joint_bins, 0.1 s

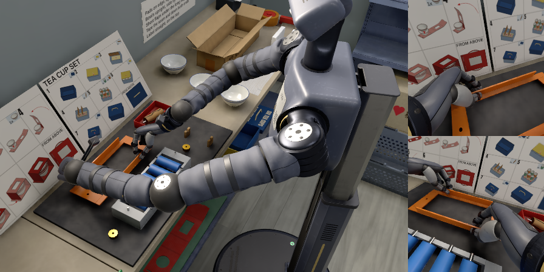R joints 44 29 -70 104 13 -66 102, 557 -19 50, 16 47 -87, 95 -32 0, 0, tips 15 40 124, 21 53 125, 9 53 124, -10 40 60, -21 39 54. L joints 68 20 -82 41 113 -38 -8, 716 91 49, -16 -48 -86, -95 31 0, 0, tips 15 -39 124, 25 -52 125, 5 -52 124, -10 -40 63, -21 -39 57. Torso joints 761. Base. Camera 206 921 1055, 10 -73 -68, -99 -17 3

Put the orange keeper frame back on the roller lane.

131 129 130 135 132 120 128 0 128 128 128 128 128 128 128 128 128 128 128 127 128 128 128 134 135 122 142 125 129 140 1 128 128 128 128 128 128 128 128 128 128 128 128 128 128 127 128 128 128 128
